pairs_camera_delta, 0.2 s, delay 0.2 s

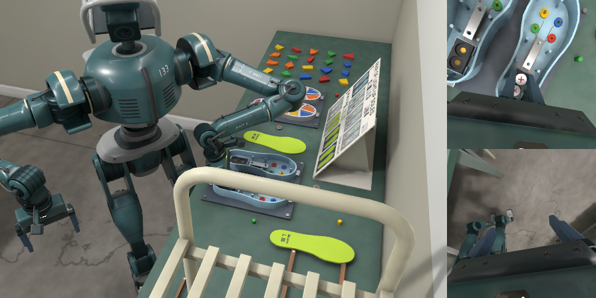R -449 232 1098, 2 75 66, -86 35 -37, 110. L 28 108 1365, 39 72 58, -6 65 -76, 23. Base. Camera 1850, -2 -76 -65

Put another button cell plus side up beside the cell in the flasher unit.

R: position x=+0 y=+0 z=+0 | L: position x=+0 y=+2 z=+2 rotation rx=-0.1 ry=+0.0 rz=+0.1 grip=-5 | base forward=+0 left=+0 turn_left=+0.0
